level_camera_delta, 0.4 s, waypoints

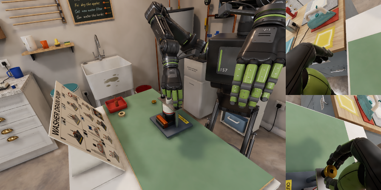R 97 335 510, 0 100 -2, -10 -1 -99, 19, tips 14 30 124, 24 64 125, 6 65 125, -10 43 56, -22 41 51. L 220 192 317, 0 100 0, 65 0 76, 96, tips 15 12 123, 21 -106 124, 4 -106 125, -13 -107 122, -28 -104 102. Base. Camera 496, -6 49 87, 99 12 0

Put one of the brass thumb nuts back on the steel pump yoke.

R502501500501561498485t501512497i499494499m500494498r500499500l500500500 L501500499500500500500 B500500500
